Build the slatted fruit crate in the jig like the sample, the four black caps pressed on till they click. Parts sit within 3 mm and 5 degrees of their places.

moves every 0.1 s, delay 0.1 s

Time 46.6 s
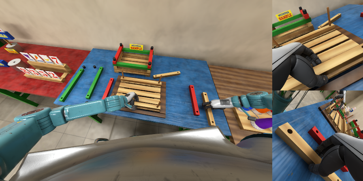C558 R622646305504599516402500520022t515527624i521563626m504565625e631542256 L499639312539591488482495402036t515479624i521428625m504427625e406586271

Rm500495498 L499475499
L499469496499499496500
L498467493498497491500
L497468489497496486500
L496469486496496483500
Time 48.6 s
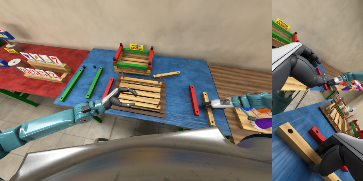C558 R622646305504599515402500520021t515528624i521563626m504564625e631542256 L495590296597496478478503402036t515479624i521428625m504427625e382578250

L498491494500503480500
L498489495499504480500
R500498500 L499488495499504481500
R499488501 L499487496498504481500
R496476502 L499486496497504481500
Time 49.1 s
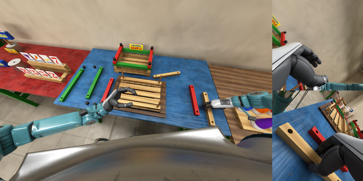C558 R621644305503599515402500520021t515528624i521563626m504564625e631541255 L493583293588462472474509404036t515479624i521428625m504427625e386581254

R486467504 L498485496497505481500
R474463508 L498485496497505481500
R465466512 L498485498497505482500
R459471513 L498485499497506482500
R456476514 L497484499497506482500
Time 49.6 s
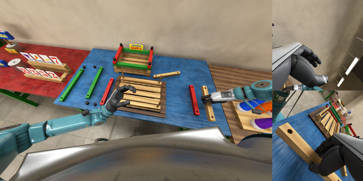C558 R607626310504599516402501519021t515528624i521563626m504564625e633534246 L491573292567433468468514406036t515479624i521428625m504427625e393587257

R454479514 L497484500497506482500
R453482514 L496485501497506482500
R452484514 L496485502497507482500
R451485514 L496485503497507482500
R451485514500500501500 L496485503497507482500
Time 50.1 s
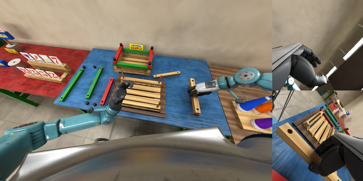C558 R582617318504599515402501519021t515528624i521563626m504564625e632536252 L488564292537413466463520409036t515479624i521428625m504427625e402591260

R451486513 L495486504497508482500
R451487512 L495486505497508482500
R450488512 L494486506498508482500
R450488512 L494487507498508483500
R451488510 L493487509499508483500
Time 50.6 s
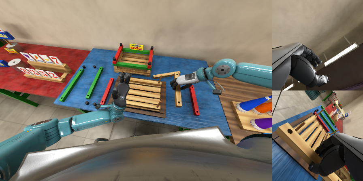C558 R555610325504599515402501519021t515528624i521563626m504564625e627542268 L484556295501405468457528414036t515479624i521428625m504427625e411594263

R453489509500499500500 L492487509499508482500
R461496505 L491488511499508482500
R472501503 L491488512499508483500
R486502501 L490489514500508483500
L488490515500508482500
